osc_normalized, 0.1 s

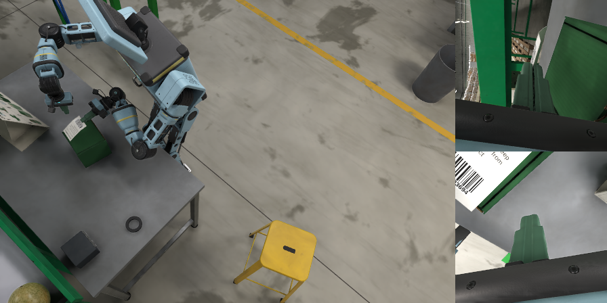R 473 -115 231, 0 0 -100, 89 -46 0, 0. L 431 -21 228, 97 0 -26, -26 0 -97, 0. Base. Camera 527 1043 1647, -35 -31 -88, -78 62 9

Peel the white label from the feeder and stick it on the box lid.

[0.019, 0.029, -0.003, 0.000, 0.001, -0.105, 1.00, -0.004, -0.005, -0.047, 0.000, 0.000, 0.000, 1.00, 0.000, 0.000, 0.000]
